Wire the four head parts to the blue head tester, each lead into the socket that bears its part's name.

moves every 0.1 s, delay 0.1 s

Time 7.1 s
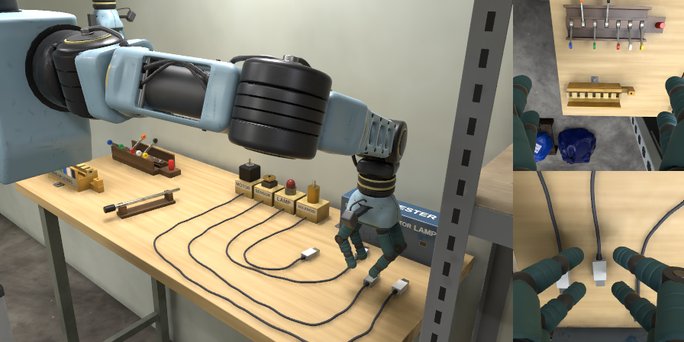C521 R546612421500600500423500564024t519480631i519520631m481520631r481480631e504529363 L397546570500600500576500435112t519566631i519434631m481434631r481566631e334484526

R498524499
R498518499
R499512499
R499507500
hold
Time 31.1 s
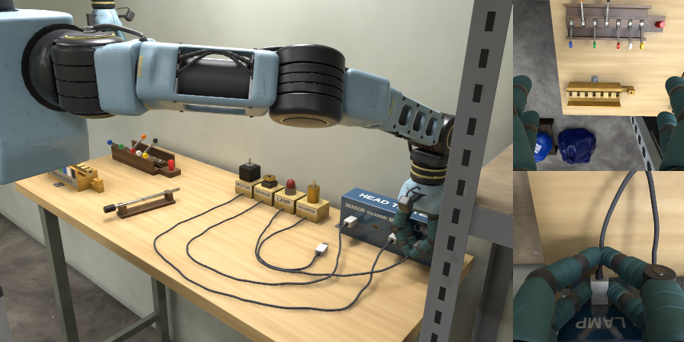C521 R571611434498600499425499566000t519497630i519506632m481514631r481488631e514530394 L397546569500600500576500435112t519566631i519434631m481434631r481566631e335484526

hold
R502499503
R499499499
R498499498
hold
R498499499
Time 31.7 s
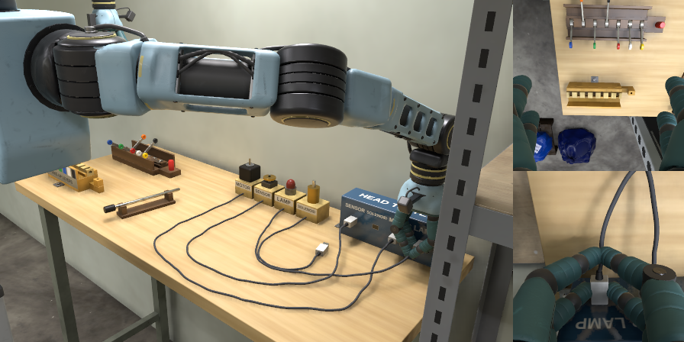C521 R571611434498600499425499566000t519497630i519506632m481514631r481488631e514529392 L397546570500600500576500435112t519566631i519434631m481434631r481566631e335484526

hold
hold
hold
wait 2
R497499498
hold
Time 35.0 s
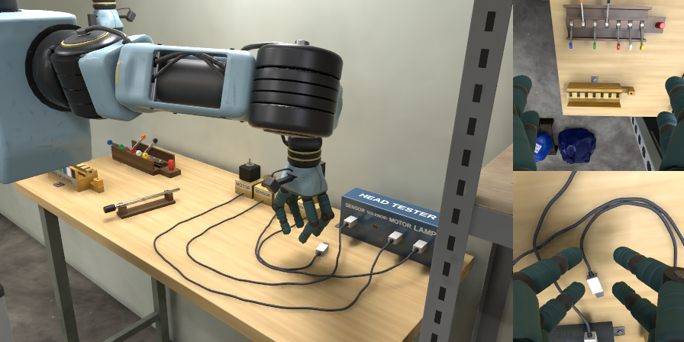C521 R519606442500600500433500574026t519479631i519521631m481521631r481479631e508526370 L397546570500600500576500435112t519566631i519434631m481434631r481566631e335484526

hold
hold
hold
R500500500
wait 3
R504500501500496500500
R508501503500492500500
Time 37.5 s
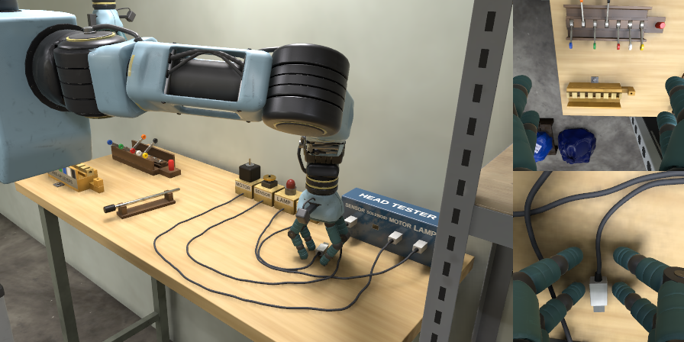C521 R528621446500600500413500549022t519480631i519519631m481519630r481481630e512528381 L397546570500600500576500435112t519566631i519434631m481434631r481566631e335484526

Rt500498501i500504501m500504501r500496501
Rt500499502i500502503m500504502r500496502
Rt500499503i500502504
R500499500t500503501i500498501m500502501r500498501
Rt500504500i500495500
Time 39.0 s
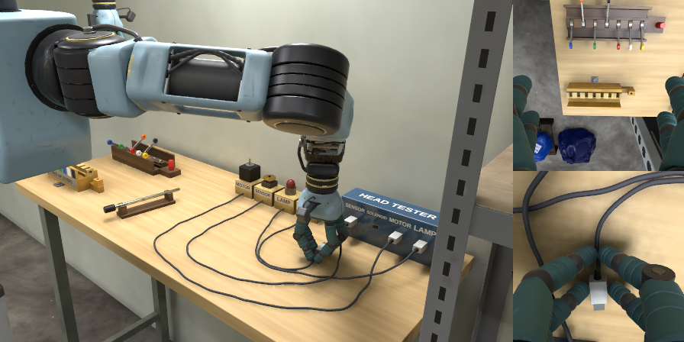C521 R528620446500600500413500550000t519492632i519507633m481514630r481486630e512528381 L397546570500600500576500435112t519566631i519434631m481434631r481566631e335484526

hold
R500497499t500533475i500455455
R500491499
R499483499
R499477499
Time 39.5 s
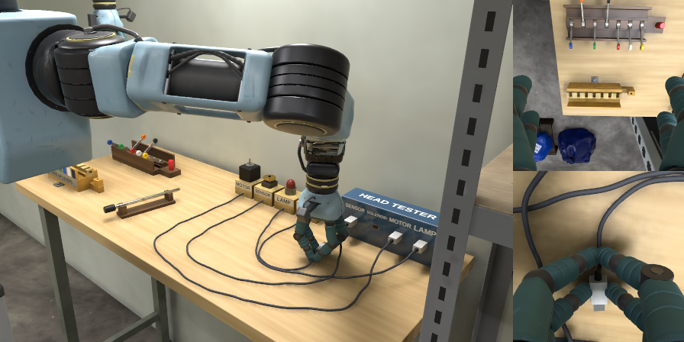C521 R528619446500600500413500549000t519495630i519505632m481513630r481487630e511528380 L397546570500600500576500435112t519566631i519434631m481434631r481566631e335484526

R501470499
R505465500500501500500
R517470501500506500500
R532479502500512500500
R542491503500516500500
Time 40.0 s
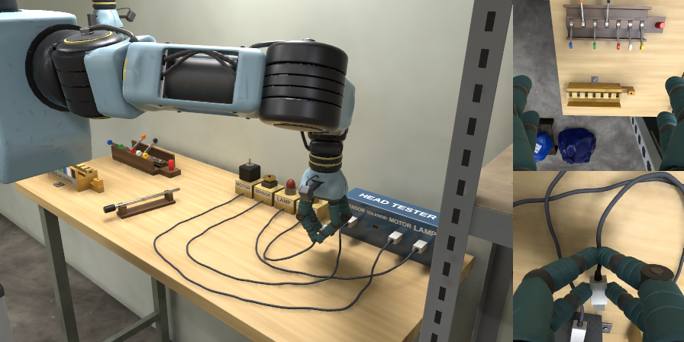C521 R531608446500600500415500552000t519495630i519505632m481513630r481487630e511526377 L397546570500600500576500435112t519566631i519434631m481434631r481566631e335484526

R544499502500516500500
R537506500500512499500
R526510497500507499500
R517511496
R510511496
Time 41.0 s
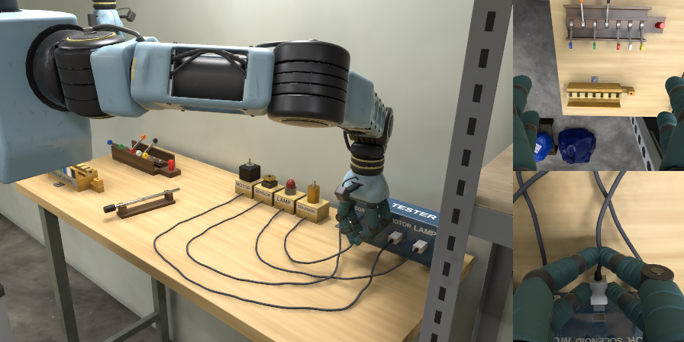C521 R548611446500600500425500566000t519495630i519505632m481513630r481487630e513527384 L397546570500600500576500435112t519566631i519434631m481434631r481566631e334484526

R502499503500501500500
R505499506501502500500
R507499508
R506499507
R506499507
R505499507
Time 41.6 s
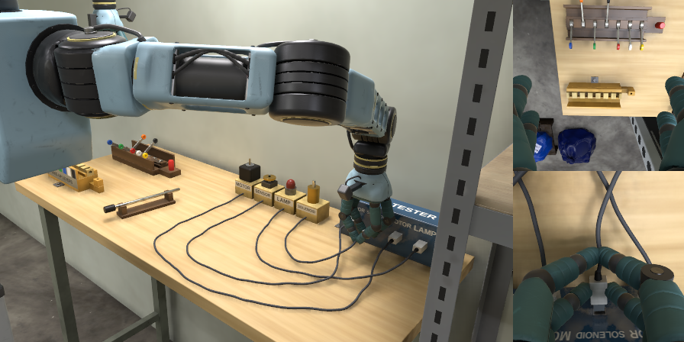C521 R550611448500600501426499567000t519495630i519505632m481513630r481487630e513527387 L397546570500600500576500435112t519566631i519434631m481434631r481566631e334484526

R506499507
R507499509
R508500509
R509500510
hold
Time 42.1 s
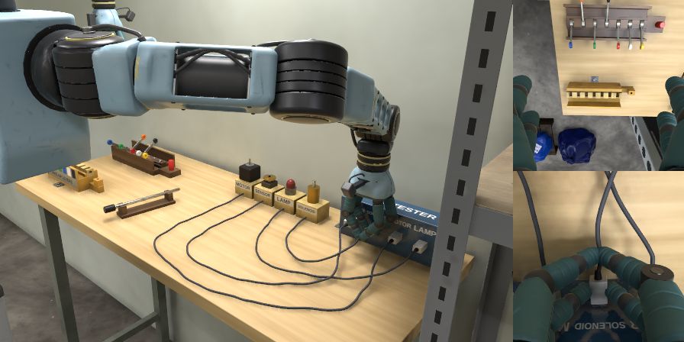C521 R552611451500600501426499568000t519495630i519505632m481513630r481487630e514528391 L397546569500600500576500435112t519566631i519434631m481434631r481566631e335484526

hold
hold
hold
R502500502
R499500499
R498500498
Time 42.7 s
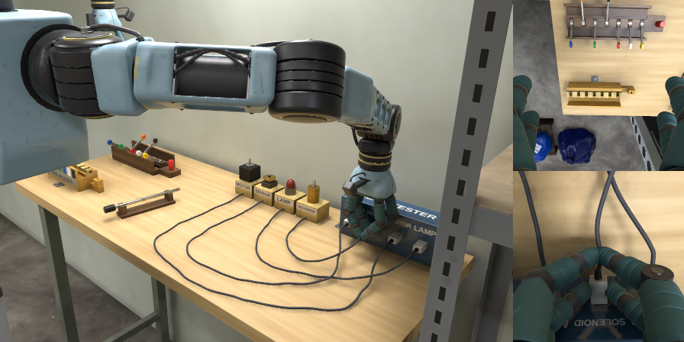C521 R552611451500600500426499568000t519495630i519505632m481513630r481487630e514528391 L397546569500600500576500435112t519566631i519434631m481434631r481566631e335484526

R498500498
hold
hold
hold
hold
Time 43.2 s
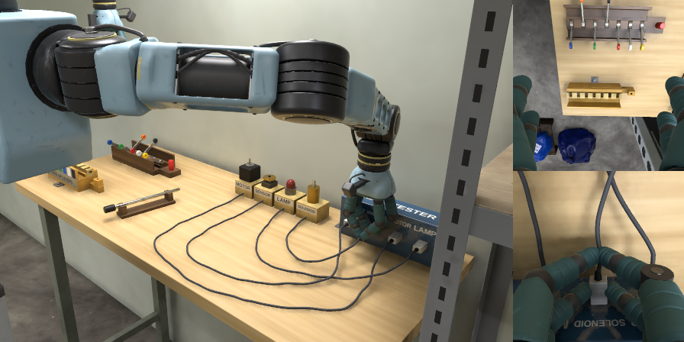C521 R552611451500600501426499568000t519495630i519505632m481513630r481487630e514528390 L397546570500600500576500435112t519566631i519434631m481434631r481566631e335484526

R498500499t500531476i500456456m500458465r500542465
Rt500520485i500467472m500468478r500533478
R497500498t500496498i500497494m500493496r500507496
R497499497t500478501i500522500m500514501r500486501
R496494497t500475501i500528500m500518501r500482501
R496489496t500478501i500529501m500520501r500481501
R495483494t500491500i500514500m500510501r500490501
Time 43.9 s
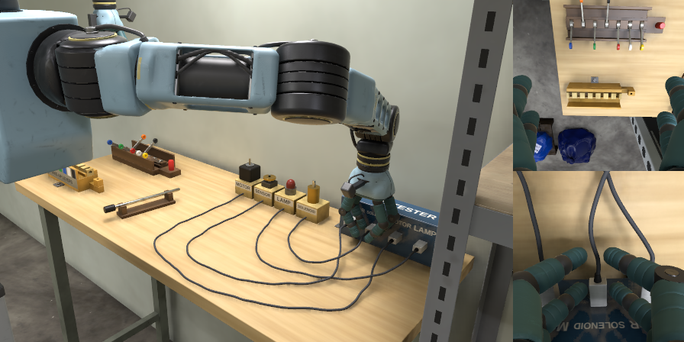C521 R551610450500600501426499568033t519474631i519523631m481525631r481475631e513527388 L397546570500600500576500435112t519566631i519434631m481434631r481566631e334484526

R492479490t500499500i500504500m500503500r500498500
R486476482i500499500
R480474472m500499500
R474472463
R471471458
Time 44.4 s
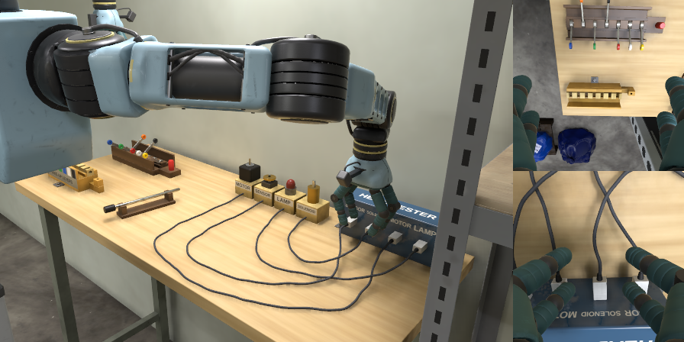C521 R547602444500600501426500568045t519470631i519531631m481531631r481469631e510525376 L397546570500600500576500435112t519566631i519434631m481434631r481566631e334484526

R470471457
R471473459
R475477466
R480482474
R488488483
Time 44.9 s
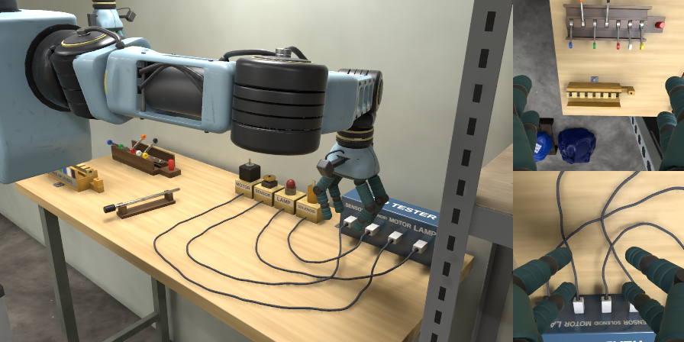C521 R536591428501600502426500568045t519470631i519531631m481531631r481470631e500528358 L397546570500600500576500435112t519566631i519434631m481434631r481566631e335484526

hold
hold
hold
hold
hold
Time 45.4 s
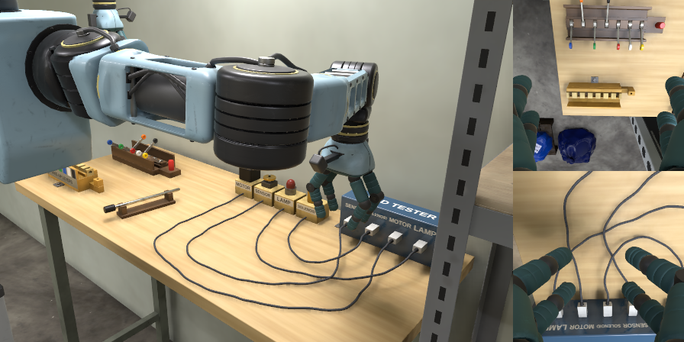C521 R534589425500600501426499568045t519470631i519531631m481531631r481470631e499529356 L397546570500600500576500435112t519566631i519434631m481434631r481566631e335484526

hold
hold
hold
hold
hold
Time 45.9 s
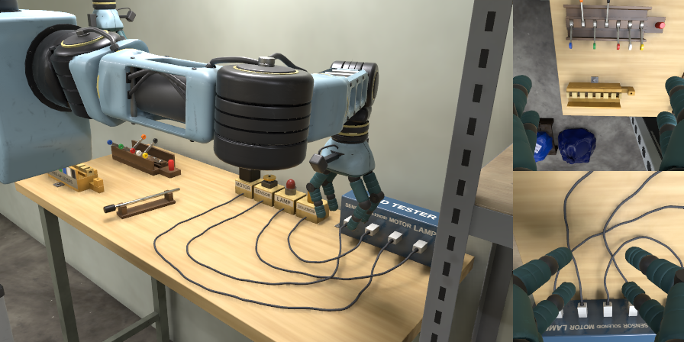C521 R534589425500600501426499568045t519470631i519531631m481531631r481470631e499529356 L397546570500600500576500435112t519566631i519434631m481434631r481566631e335484526

done
